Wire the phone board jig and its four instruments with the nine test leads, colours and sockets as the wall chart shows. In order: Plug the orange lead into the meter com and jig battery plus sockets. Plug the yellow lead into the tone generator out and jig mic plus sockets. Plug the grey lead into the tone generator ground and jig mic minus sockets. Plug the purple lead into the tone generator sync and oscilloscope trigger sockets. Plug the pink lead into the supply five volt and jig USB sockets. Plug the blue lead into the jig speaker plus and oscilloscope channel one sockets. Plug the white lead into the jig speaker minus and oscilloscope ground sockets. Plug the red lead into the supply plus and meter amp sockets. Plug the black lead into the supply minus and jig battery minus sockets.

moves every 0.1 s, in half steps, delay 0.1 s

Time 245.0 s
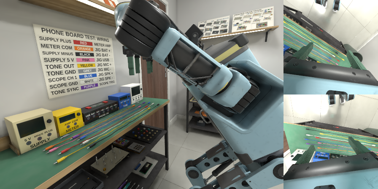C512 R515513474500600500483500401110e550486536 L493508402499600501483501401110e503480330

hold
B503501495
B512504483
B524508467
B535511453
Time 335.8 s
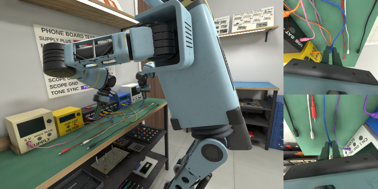C512 R503570533505590543400501509011e557487548 L433566428462591480548501412011e432492369

R483488504500462500500 L521500565500538500500e505498549
R483490506500462500500 L521502565500538500500e506498546
R483494506500462500500 L521502565500538500500
R484496505500464500500 L521500565501536502500
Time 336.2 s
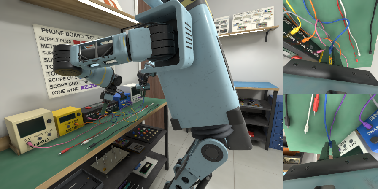C512 R499568534492590542402501480011e560485549 L437566442458590491520500402011e434492379

R483496506501464502500 L521500565503536501500
R483498506501462502500 L521502565502538499500
R482500505500462500500 L521502565500538500500e511494543
R483500506500462500500 L522500567500536500500e514492543
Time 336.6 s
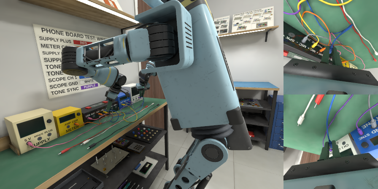C512 R495567535481590539410500456011e563484550 L441567455457590503496501400011e435492385

R483502506500464500500 L522500567500536500500e513496539
R483500506500462500500 L522500564501538502500e514498536
R483504506500462500500 L521504562501538502500e513500532
R481504507501462502500 L518502565502536499500e515500531
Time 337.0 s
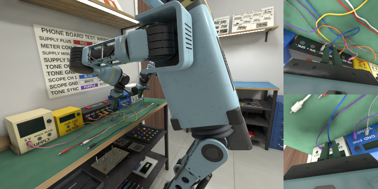C512 R491568537471590532427500432011e567483551 L446567470459590514468500405011e438491395

R481516507500466500500 L515514560502532499500
R478524510500470500500 L509526554500528500500
R481534507500482500500 L498538534500516500500
R489540505 L493540514
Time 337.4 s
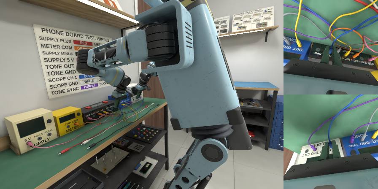C512 R486573539464590524446500416011e567484551 L448572483463590523447500415011e443495403

R494526502 L495526503
R498508501500500500500
hold
hold
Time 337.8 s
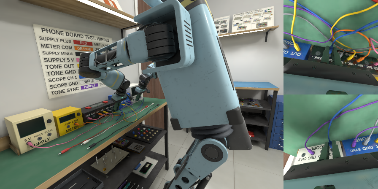C512 R486576539463590524446500416011e565485550 L447575483463590524447501415011e443497403

R498500501497500499500 L497502499
R495500503 L494500502501500502500
R492500505 L489500505
R488500508 L488500508
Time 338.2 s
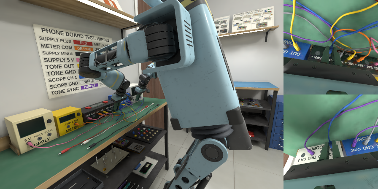C512 R485576539464590522446499416011e565485550 L447575483463590524447501415011e443497403

R488500508 L489500509
R490500507 L487500509
R492498505
hold
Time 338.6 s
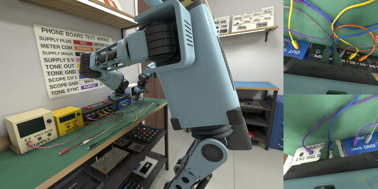C512 R483576541464591522446499416011e563485550 L445575485463590524447501416011e444498403

hold
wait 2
R493498504 L491502504
R490498507 L487502506e502494506
R487498509 L485502507
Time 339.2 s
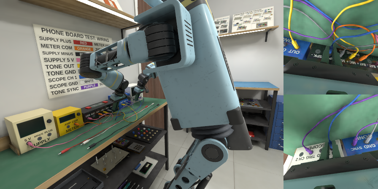C512 R483576541464591522446499416011e563485550 L444575485463590524447501416011e444497404

R485498510 L485502507
R485498510 L484502508
R482498512 L480502510
R478498514 L477502512
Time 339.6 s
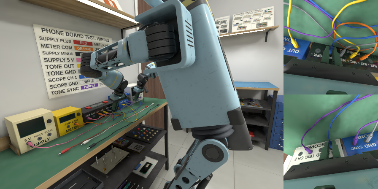C512 R482576541465591522446499416011e562485549 L443575486464590524447501415011e444497404

R476498515 L476502515
R480498513 L480502513
hold
hold
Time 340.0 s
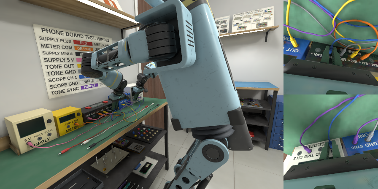C512 R481576542465591522446499416011e561485549 L442575486464590523447500415011e444497405

hold
R491500508 L489502505
R498500504502498503512 L496502500504500502512
R499498503502500503500 L497502499
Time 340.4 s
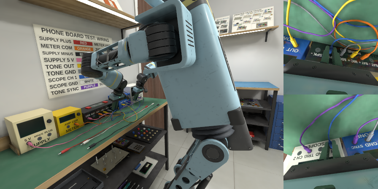C512 R481576542465591522446499416011e561485549 L442575486464590523447500415011e444497405

L502502499501500502500
L504500500
R503496498 L504494500
R508474495e509480503 L507474496
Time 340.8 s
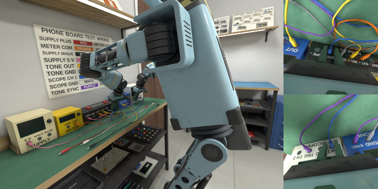C512 R480576542464590522446499416023e562486550 L442575486463590524447501415023e444497404

R513452491500504500500 L510452486500496500500
R524454489500516500500 L506452461500486500500e483464478
R532468487500530500500 L498466437500474500500
R532484487500534500500 L491484427499466498500
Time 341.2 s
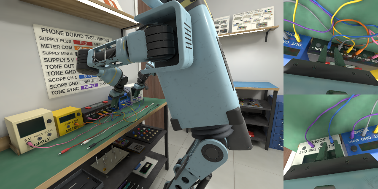C512 R485568540466590526439499421023e566481550 L444566480461589522453501412023e440491399

R528496489500534500500 L488498427497464499500
R528500489500536500500 L486500426497464499500e485496462
R528500489500536500500 L488500427500464500500e486496459
R527500490500536500500 L487500425500464500500e486498459
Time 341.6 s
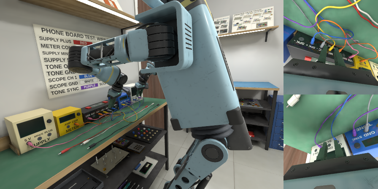C512 R491566538473590533422499437023e567481551 L441565466458590511475501403023e437491392

R528502489499536498500 L487502425499464498500
R528500489499534498500 L486500426499464498500
R528498492500534500497 L487498425500464500500
R530502490500536500497 L487500425498464501500e491500453
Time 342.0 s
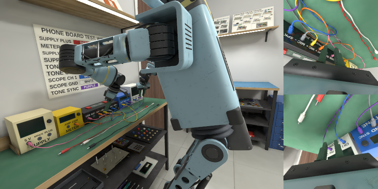C512 R498566535484591539407499463023e565483550 L438565447457590499506501400023e434491379

R528502489500536500500 L488500427497464499497e492498455
R528502489500536500500 L486500426499464498500e494498449
R528506489499536498500 L487502425500466500500e494502447
R527506490500534500500 L487500425500466500500e496500446
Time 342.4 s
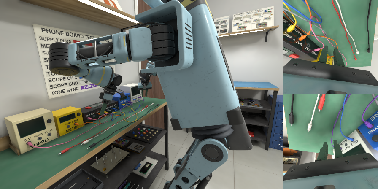C512 R504567533495591542400499490020e563485550 L435565431459590487533501405020e432491368

R528508492500534500500e491506497 L487500425499464498500
R530510490500536500500 L487498425500464500500
R528514489500536500500 L487502425500464500500
R528518489499536498500 L487508425499464498500
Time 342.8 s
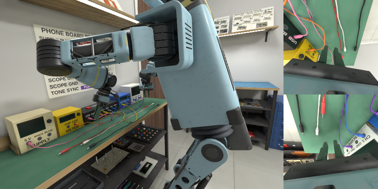C512 R510569531507591542402500517020e562487549 L433565414464591477556501417020e432491355

R527518490500534500500 L487510428500464500500
R530524490500534500500 L489524428500466500500
R528526492500534500500 L488538429498466501500e510510453
R522522493500528500500 L489542443498472501500
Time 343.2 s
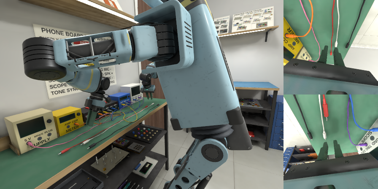C512 R517573529518591538410500543020e562491549 L430569398472591469576501436020e435493343

R516516495500522500500 L493536457500480500500
R509508496 L496520476500488500500
L497506492500496500500
hold
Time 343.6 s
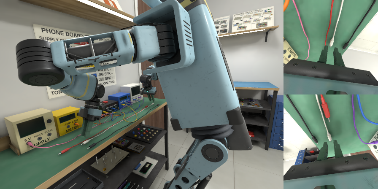C512 R520576528523590536416500554020e562493549 L428576390477591465584501447020e436495339

hold
R500518500497500499500 L501518502500500500497
R501534497 L502534503
R501536497e490512495 L504536502
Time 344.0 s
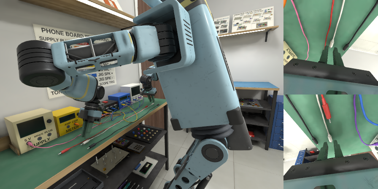C512 R520579528523591535416501554020e562494549 L428578390477591465584501446017e436496339

R500530500 L501528502
R500520500 L500518500500500500500
R502512499 L503512501
hold
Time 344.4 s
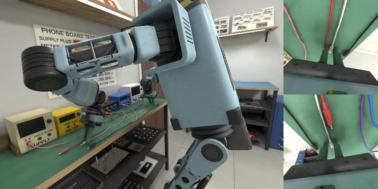C512 R520584527523591535416501554020e560496548 L429583391477591465585501447017e436499342

hold
R500506500499500498480 L501506502501500497483
hold
L502506499
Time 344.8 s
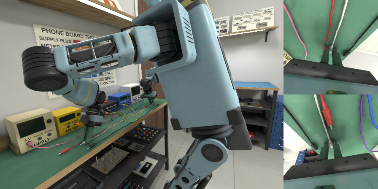C512 R520584527524591535416501554011e560496548 L428583391477591465585501447011e436499342

hold
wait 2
R495490482 L515490512
R488474470498496501500 L528472529500502500500
R478462481501484502500 L527448549500512500500e488480536
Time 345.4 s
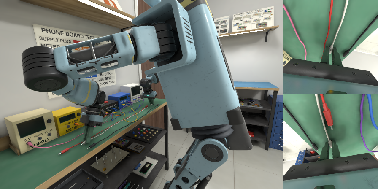C512 R519584526524591535416502554011e559497548 L430583392477591465585500447011e436499342

R480462499500474500500 L523438561500522500500e486472545
R480466510500468500500 L519440571500530500500e489474553
R480470517500466500500 L518450572500534500500e491478560
R481474519502464499500 L517470575500536500500
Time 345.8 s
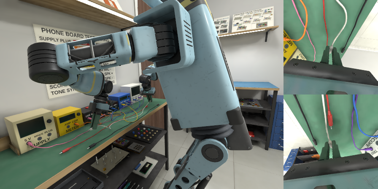C512 R515575524517591538408501539011e558492548 L435571404472591469576501435011e433494351

R481478519502464499500 L517488575500536500500
R481478519500466500500 L517496575500536500500
R481482519500466500500 L517500575500536500500
R481488519500466500500 L517502575500536500500e505498563
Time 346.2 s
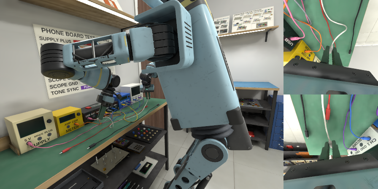C512 R510570529505591542400501509011e562487549 L440566423463591478552501414011e432493368

R481490519501466502500 L518500576500536500500e507494562
R483492518503466501500 L518500576501534502500e509496558
R483496518502464499500 L517502575501534502500e511500555
R481496519500464500500 L516502573502536499500e511498550
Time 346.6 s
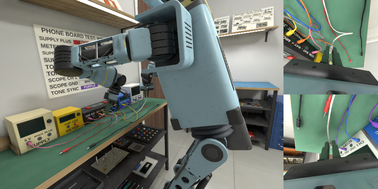C512 R506568533493590542402501482011e566484550 L444566440458590489527500404011e434493382

R482498521500466500500 L517500575502536499500
R481500519500466500500 L517500575500536500500
R481500519500466500500 L518500576500536500500
R481502519500466500500e518490502 L517502575500536500500e518496546
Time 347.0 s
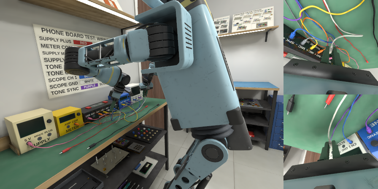C512 R502567537482590539410501457011e571483551 L447566456457590500500500400011e438493393

R482500521501466502500e518488502 L517500575503536501500e519494545
R481500519501464502500e520492501 L518500576503536501500e520498542
R483502518500464500500e523506502 L517502575500536500500e520502539
R481502519500466500500e525514503 L517502575500536500500e521502539
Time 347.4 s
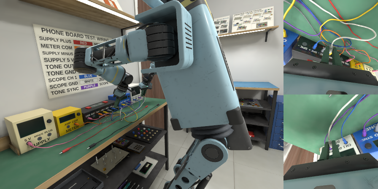C512 R498568542472590533425500434011e575482552 L451567473458590512472500404011e442492403

R481506519500466500500 L516502573502534499500e521502536
R478516521500470500500 L511514569503530501500e522510534
R477524520500476500500 L504526557503524501500e523518528
R484536513500484500500 L496540534500514500500e516526518
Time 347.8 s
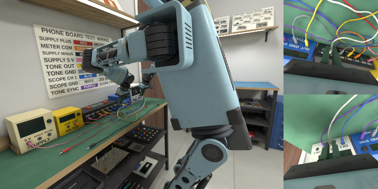C512 R493570546465590525442500418011e576483552 L454569488462590522450500413011e447494410

R488538508 L493540514500506500500e511524510
R497528502 L497528502
hold
hold
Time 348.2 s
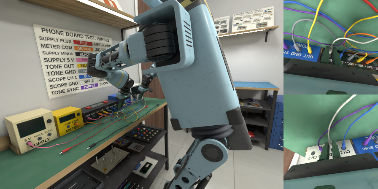C512 R491576547463590523446500416011e574486552 L453575492463590524446500416011e449497411

hold
R497502502497502499500 L497502499
R493502504 L494502502500498500500
R491500504 L489502505
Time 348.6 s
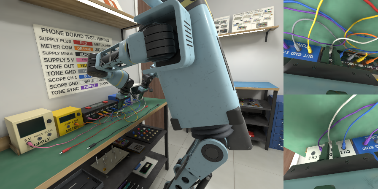C512 R491576548464590523445499416011e573486552 L453575492463590524446500416011e449498411

R489498505 L488500508
R488500508 L488500508
R488500508 L488500508
R493500504 L492500505
